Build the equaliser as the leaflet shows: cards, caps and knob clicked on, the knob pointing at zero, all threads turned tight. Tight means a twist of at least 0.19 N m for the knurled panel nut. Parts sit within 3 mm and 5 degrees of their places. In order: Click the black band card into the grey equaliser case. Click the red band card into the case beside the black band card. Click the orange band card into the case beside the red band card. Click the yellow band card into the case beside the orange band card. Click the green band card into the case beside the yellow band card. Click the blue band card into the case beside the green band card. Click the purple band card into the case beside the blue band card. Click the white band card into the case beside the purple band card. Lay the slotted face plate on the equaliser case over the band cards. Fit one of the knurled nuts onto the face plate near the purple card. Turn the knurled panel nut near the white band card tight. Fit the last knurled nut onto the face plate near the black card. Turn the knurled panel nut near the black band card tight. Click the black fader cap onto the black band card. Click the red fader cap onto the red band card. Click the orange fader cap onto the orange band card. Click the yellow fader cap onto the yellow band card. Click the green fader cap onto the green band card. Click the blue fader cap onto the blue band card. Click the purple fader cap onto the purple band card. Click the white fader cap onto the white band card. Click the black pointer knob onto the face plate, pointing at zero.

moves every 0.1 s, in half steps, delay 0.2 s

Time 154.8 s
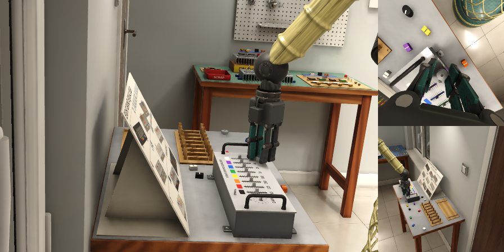C515 R555610578500600500564500423031e624458550

R500498500500402500500
R501500497500394500500
R501500497500394500500
R500500500500394500500
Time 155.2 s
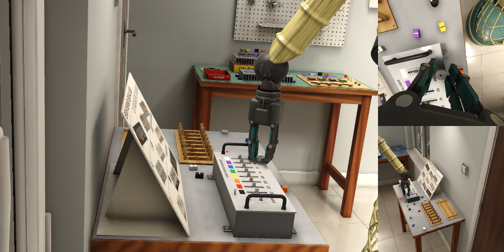C515 R555610578500600500595500468031e620453556

R500498500500394500500
R500498500499394498500
R500498500499394498500
R500500500500394500500
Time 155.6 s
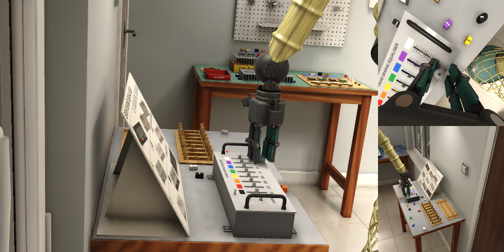C515 R555610578500600500589500546031e609445571

R501500497500394500500
R501498497500394500500
R499498498498396501500
R502500499500396500500
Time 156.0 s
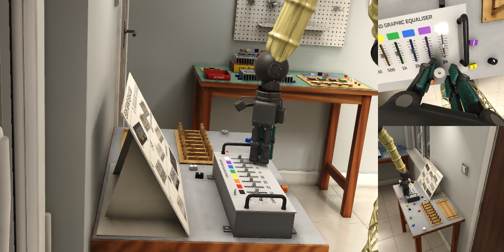C515 R555610578500600500527500596031e600441585

R502500499500396500500
R502498499500394500500
R502498499500394500500
R500500500500396500500e475500536
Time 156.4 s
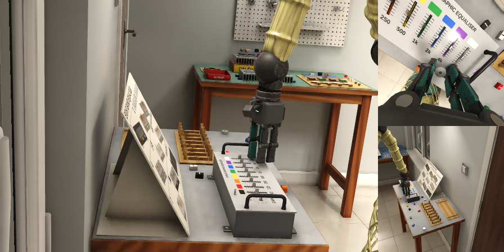C515 R555610578500600500449500586031e592439597

R502500499500396500500
R502500499499396503500
R502500499498394501500
R502498499500394500500
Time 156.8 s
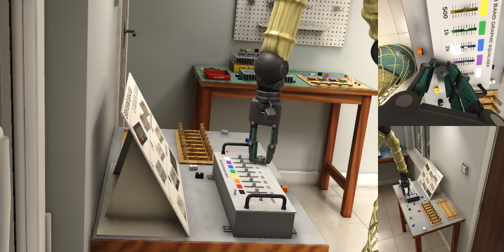C515 R555610578500600500402500522031e587439606

R499498498501394502500
R502500499501394502500
R502500499498394501500
R500498500498396501500
